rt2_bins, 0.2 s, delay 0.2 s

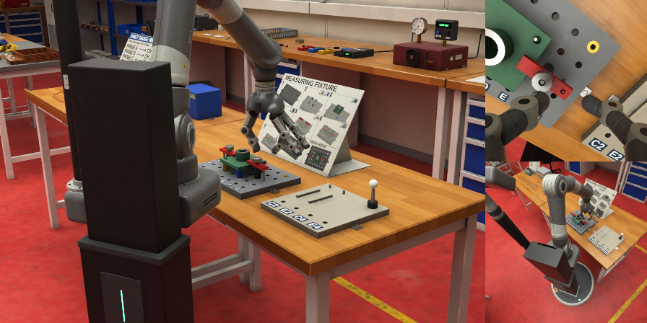R 506 -60 130, 0 0 -100, 6 -100 0, 37, tips 0 -31 176, 30 117 163, 0 28 178, -30 110 169. Base. Camera -1105 -778 674, 85 42 -32, 44 -90 -3

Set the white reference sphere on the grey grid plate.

0 120 91 131 127 128 179 188 128 128 128 128 128 128 128 128 128 128 130 127 128 128 128
